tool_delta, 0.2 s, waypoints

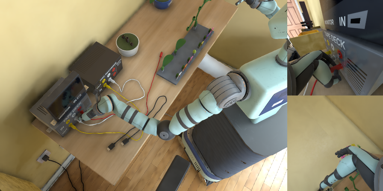R 440 856 989, -92 -12 -37, -35 -19 92, 81, tips 13 -10 103, 18 89 104, 3 90 105. L -308 1155 478, -46 80 38, 65 0 76, 2, tips 12 -28 89, 15 -48 92, 5 -37 53. Base. Camera 1182, 0 89 45, 100 0 0

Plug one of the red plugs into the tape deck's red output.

R499502500500500500500 L501500500500500501498t502493497i502508496m500500500 B500500500
